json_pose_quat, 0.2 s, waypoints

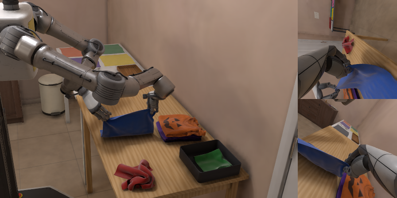R 656 -110 940, 0 12 -99, 0 99 12, 0, tips 18 47 132, 25 60 135, 6 59 134, -11 55 131. L 426 -111 934, 66 12 -74, -8 99 9, 0, tips 18 -48 132, 25 -61 136, 6 -59 135, -11 -54 131. Base. Camera 263 -1555 1747, 23 87 -44, 97 -23 4
{"right": {"position": [0.656, -0.110, 0.940], "rotation": [0.000, -0.002, 0.998, 0.061], "gripper": 0.000, "thumb": [0.018, 0.047, 0.132], "index": [0.025, 0.060, 0.135], "middle": [0.006, 0.059, 0.134], "ring": [-0.011, 0.055, 0.131]}, "left": {"position": [0.426, -0.111, 0.934], "rotation": [0.358, -0.024, 0.932, 0.056], "gripper": 0.000, "thumb": [0.018, -0.048, 0.132], "index": [0.025, -0.061, 0.136], "middle": [0.006, -0.059, 0.135], "ring": [-0.011, -0.054, 0.131]}, "base": [0.000, 0.000, 0.000]}

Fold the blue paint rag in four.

{"right": {"position": [0.656, -0.125, 0.929], "rotation": [0.000, -0.002, 0.998, 0.065], "thumb": [0.019, 0.062, 0.126], "index": [0.023, 0.049, 0.131], "middle": [0.006, 0.055, 0.132], "ring": [-0.011, 0.054, 0.131]}, "left": {"position": [0.426, -0.126, 0.925], "rotation": [0.371, -0.027, 0.926, 0.061], "thumb": [0.019, -0.062, 0.127], "index": [0.023, -0.050, 0.131], "middle": [0.006, -0.054, 0.133]}, "base": [0.000, 0.000, 0.001]}
